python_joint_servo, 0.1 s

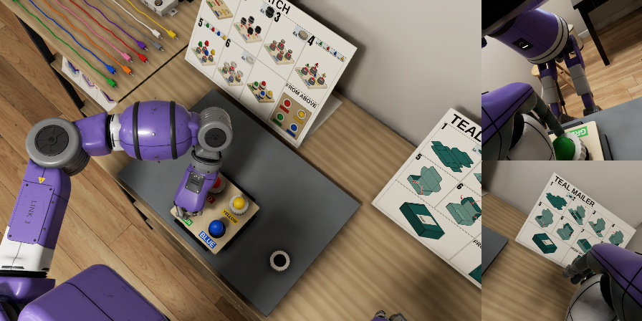R joints 144 52 -72 112 -97 98 -122, 500 -180 269, 0 0 -100, 100 0 0, 96, tips 15 -12 123, 21 106 124, 4 106 125, -13 107 122. L joints 135 48 -104 84 131 -104 -117, 460 234 68, 0 0 -100, 91 42 0, 27, tips 14 -18 125, 15 -74 126, 6 -45 63, -10 -43 56. Torso joints 327. Base. Camera 350 -79 987, 26 33 -91, 77 -63 0
right.servo_j([2.520, 0.912, -1.262, 1.961, -1.693, 1.715, -2.127])
right.gripper.move(0.096)
right.move_thumb(0.015, -0.012, 0.123)
right.move_index(0.021, 0.106, 0.124)
right.move_middle(0.004, 0.106, 0.125)
right.move_ring(-0.013, 0.107, 0.122)
left.servo_j([2.356, 0.838, -1.822, 1.473, 2.285, -1.812, -2.045])
left.gripper.move(0.027)
left.move_thumb(0.014, -0.018, 0.125)
left.move_index(0.015, -0.074, 0.126)
left.move_middle(0.006, -0.045, 0.063)
left.move_ring(-0.010, -0.043, 0.056)
torso.move(0.327)
base.move(0.000, 0.000, 0.000)

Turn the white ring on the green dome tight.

right.servo_j([2.512, 0.915, -1.265, 1.967, -1.697, 1.710, -2.124])
left.servo_j([2.360, 0.926, -1.833, 1.521, 2.327, -1.658, -1.834])
left.gripper.move(0.029)
left.move_thumb(0.014, -0.016, 0.124)
left.move_index(0.015, -0.076, 0.126)
left.move_middle(0.006, -0.045, 0.062)
left.move_ring(-0.010, -0.043, 0.055)
torso.move(0.331)
